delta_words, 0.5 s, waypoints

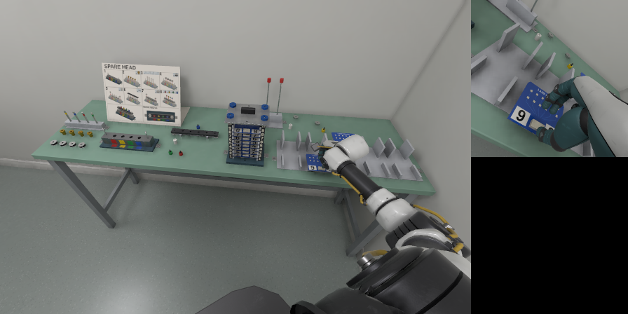R 360 640 603, 1 100 8, 12 -8 99, 28, tips 15 25 125, 24 68 126, 6 68 125, -10 40 66, -21 39 59. Base. Head -28 45. Camera 713, 0 71 70, 100 0 0

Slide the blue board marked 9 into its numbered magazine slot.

R right 5 down 35 near 1 tipnear 2 open 1t500500500i500500500m500500500r500500500l500500500 B500500500
